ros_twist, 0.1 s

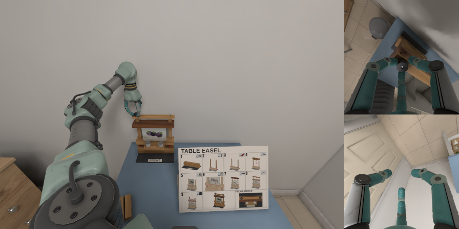R 474 -408 397, 43 -23 -87, 31 95 -10, 51, tips 0 -33 146, 29 16 147, -29 17 146. L 359 692 320, 1 1 -100, 90 44 1, 31, tips 0 26 147, 16 -10 147, -22 -13 147. Base. Head 48 31. Camera 85 68 696, 57 64 -51, 74 -67 0

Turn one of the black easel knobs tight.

right_twist: {linear: {x: 0.000, y: 0.000, z: 0.000}, angular: {x: 0.00, y: 0.00, z: 0.00}}
right_gripper: {position: 0.050}
right_thumb: {thumb_x: 0.000, thumb_y: 0.000, thumb_z: 0.000}
right_index: {index_x: 0.000, index_y: 0.000, index_z: 0.000}
right_middle: {middle_x: 0.000, middle_y: 0.000, middle_z: 0.000}
left_twist: {linear: {x: 0.000, y: -0.005, z: -0.001}, angular: {x: 0.00, y: 0.00, z: 0.00}}
left_gripper: {position: 0.033}
left_thumb: {thumb_x: 0.000, thumb_y: 0.000, thumb_z: 0.000}
left_index: {index_x: 0.025, index_y: -0.011, index_z: 0.000}
left_middle: {middle_x: 0.001, middle_y: 0.000, middle_z: -0.010}
cmd_vel: {linear: {x: 0.000, y: 0.000}, angular: {z: 0.00}}
head: {pan: 0.00, tilt: 0.00}
